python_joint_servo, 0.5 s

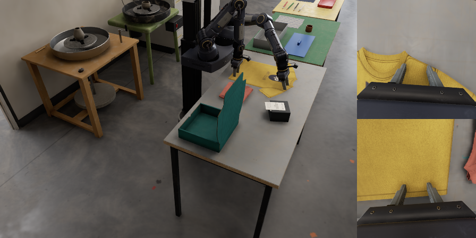R joints -39 49 -21 137 -30 6 53, 278 -105 15, 0 0 -100, 2 -100 0, 52. L joints -22 84 14 46 -54 51 55, 651 -103 17, 34 0 -94, 1 -100 0, 52. Torso joints 533. Base. Camera 956 -1960 1221, -42 64 -65, 85 52 -4
right.servo_j([-0.679, 0.848, -0.366, 2.386, -0.524, 0.098, 0.918])
right.gripper.move(0.052)
left.servo_j([-0.386, 1.465, 0.242, 0.800, -0.943, 0.897, 0.956])
left.gripper.move(0.052)
torso.move(0.533)
base.move(0.000, 0.000, 0.000)

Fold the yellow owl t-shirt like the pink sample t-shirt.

right.servo_j([-0.677, 0.853, -0.366, 2.384, -0.524, 0.095, 0.918])
right.gripper.move(0.044)
left.servo_j([-0.386, 1.470, 0.242, 0.795, -0.942, 0.899, 0.954])
left.gripper.move(0.048)
